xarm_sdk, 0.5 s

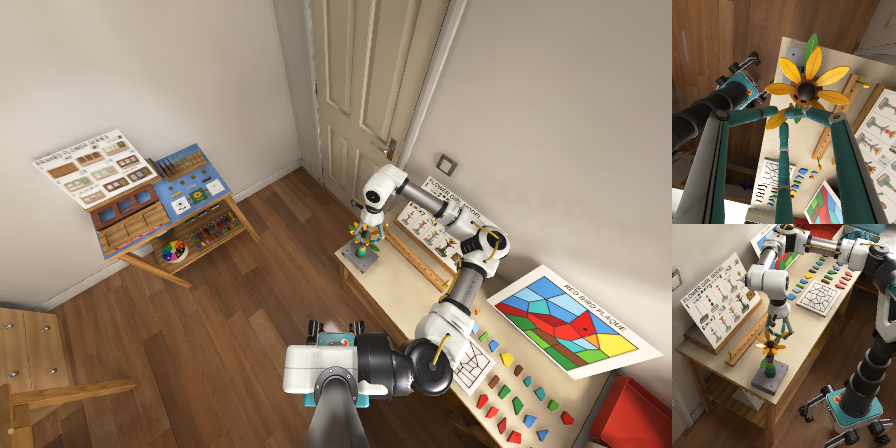R 456 -124 319, -10 0 -99, 40 -92 -4, 15, tips 0 -17 199, 6 4 197, -15 9 199. Base. Camera 53 -6 1155, 49 1 -87, 2 -100 0
arm.set_servo_cartesian([456.1, -124.3, 318.6, -177.5, 5.3, 23.6])
arm.set_gripper_position(72)
arm.move_thumb(0.0, -17.0, 198.8)
arm.move_index(6.1, 3.8, 196.8)
arm.move_middle(-14.9, 8.6, 199.2)
base.move(0.0, 0.0, 0.0)

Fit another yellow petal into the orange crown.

arm.set_servo_cartesian([456.9, -123.8, 310.6, -177.3, 5.3, 27.8])
arm.set_gripper_position(0)
arm.move_thumb(0.0, -11.2, 197.2)
arm.move_index(5.9, 3.6, 196.7)
arm.move_middle(-8.4, 0.8, 196.3)
base.move(-0.1, 0.0, 0.0)
